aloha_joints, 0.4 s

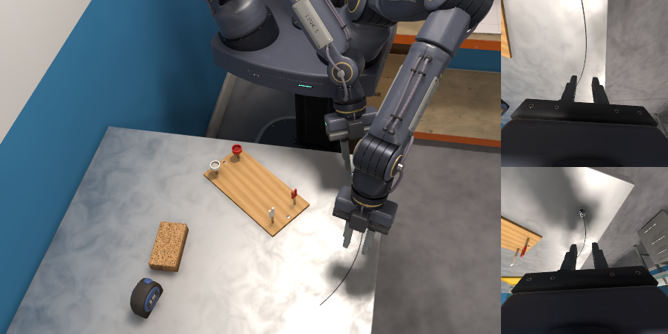R joints -59 64 -4 87 -46 26 66, 399 255 886, 40 25 -88, -49 87 3, 28. L joints 26 45 23 83 -45 42 11, 597 309 883, 28 -4 -96, 8 100 -2, 28. Torso joints 520. Camera 1149 402 1879, -53 -30 -79, -37 92 -10
[0.455, 0.783, 0.395, 1.447, -0.792, 0.739, 0.197, 0.26, -1.033, 1.115, -0.064, 1.527, -0.796, 0.456, 1.152, 0.26, 0.520]

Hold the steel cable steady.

[0.447, 0.867, 0.371, 1.403, -0.822, 0.709, 0.156, 0.26, -1.048, 1.218, -0.094, 1.471, -0.822, 0.419, 1.151, 0.26, 0.520]
